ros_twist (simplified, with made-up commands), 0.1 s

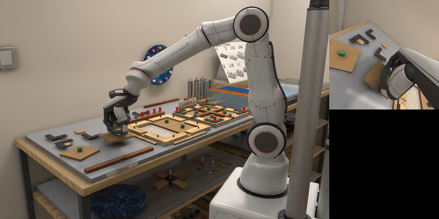R 635 51 888, 0 0 -100, 96 -29 0, 1, tips 25 49 154, 27 82 156, 9 62 97, -14 57 88, -30 57 78. Base. Camera -107 976 1312, 47 -84 -26, -87 -49 -1

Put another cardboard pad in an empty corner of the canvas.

twist: {linear: {x: -0.066, y: -0.244, z: 0.065}, angular: {x: -0.02, y: -0.03, z: 0.20}}
gripper: {position: 0.000}
thumb: {thumb_x: 0.000, thumb_y: 0.000, thumb_z: 0.000}
index: {index_x: 0.000, index_y: 0.000, index_z: 0.000}
middle: {middle_x: 0.000, middle_y: 0.000, middle_z: -0.015}
ring: {ring_x: 0.001, ring_y: 0.001, ring_z: -0.014}
little: {little_x: -0.004, little_y: 0.005, little_z: -0.012}
cmd_vel: {linear: {x: 0.000, y: 0.000}, angular: {z: 0.00}}
